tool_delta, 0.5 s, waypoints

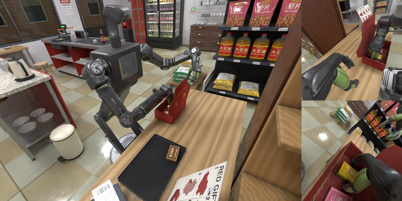R 129 644 857, 10 99 -5, 55 -1 83, 68, tips 15 5 124, 24 89 125, 6 87 125, -10 40 59, -22 40 54. L 275 511 1024, -40 91 -13, -30 1 95, 44, tips 15 -17 124, 23 -76 126, 6 -76 125, -10 -40 66, -22 -39 60. Base. Camera 1477, -4 56 83, 100 7 0

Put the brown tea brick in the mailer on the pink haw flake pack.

R499500492500501498499t500500500i500499500m500502500r500501506l501499505 L501500500500499501500t500499500i500500500m500500500r500500500l500500498 B500500500
